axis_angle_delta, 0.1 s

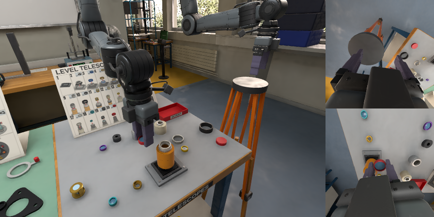R 349 -331 970, 0 0 -100, -100 8 0, 35. L 487 184 1078, 0 0 -100, 0 -100 0, 94. Base. Camera 653 -563 1272, -61 63 -48, 74 68 -4

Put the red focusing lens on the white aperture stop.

right position: 2.8 2.2 2.3; rotation: 0.00 0.09 1.00 8.0; gripper: 3.1
left position: 0.0 0.0 0.0
